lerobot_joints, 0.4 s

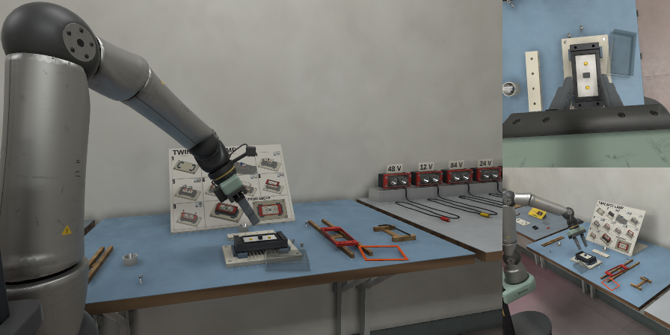R joints 35 2 3 115 -34 50 -103, 372 -321 104, 1 -51 -86, -100 -1 0, 40. Torso joints 280. Base. Camera -323 -203 318, 98 -17 -13, -17 -98 -3
{"j1.pos": 34.7, "j2.pos": 2.4, "j3.pos": 2.6, "j4.pos": 115.1, "j5.pos": -34.1, "j6.pos": 50.1, "j7.pos": -103.3, "grip.pos": 37, "t1.pos": 280.3, "forward.pos": 0.0, "left.pos": 0.0, "turn_left.pos": 0.0}

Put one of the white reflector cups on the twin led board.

{"j1.pos": 30.6, "j2.pos": -2.6, "j3.pos": 5.9, "j4.pos": 120.6, "j5.pos": -34.1, "j6.pos": 50.4, "j7.pos": -101.5, "grip.pos": 47, "t1.pos": 280.3, "forward.pos": 0.0, "left.pos": 0.0, "turn_left.pos": 0.0}
